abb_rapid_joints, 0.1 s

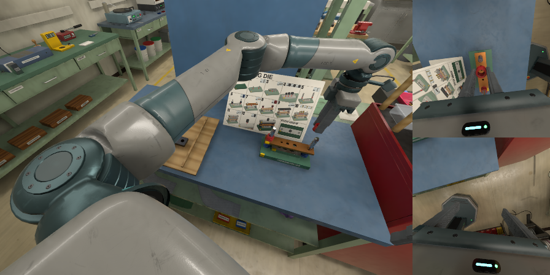R joints 68 54 -49 133 -84 115 -103, 439 -284 232, 0 0 -100, 0 -100 0, 128. L joints 95 9 -94 62 -83 89 -12, 728 21 205, -1 0 -100, -91 -42 1, 30. Torso joints 733. Base. Head 42 48. Camera 115 50 636, 49 45 -75, 67 -74 0
T_ROB_R: MoveAbsJ [68.4,53.6,-49.4,133.4,-83.7,115.3,-103.3], vmax, fine, tool0;
T_ROB_R: g_MoveTo 128.0;
T_ROB_L: MoveAbsJ [95.4,8.8,-94.3,62.0,-83.2,89.5,-12.4], vmax, fine, tool0;
T_ROB_L: g_MoveTo 29.8;
Set_torso [732.8];
Set_base [0.0,0.0,0.0];
Set_head [42.1,48.4];

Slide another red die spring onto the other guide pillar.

T_ROB_R: MoveAbsJ [68.4,53.6,-49.4,133.5,-83.6,115.2,-103.3], vmax, fine, tool0;
T_ROB_L: MoveAbsJ [93.6,5.6,-94.9,58.1,-84.6,87.7,-15.4], vmax, fine, tool0;
T_ROB_L: g_MoveTo 0.0;
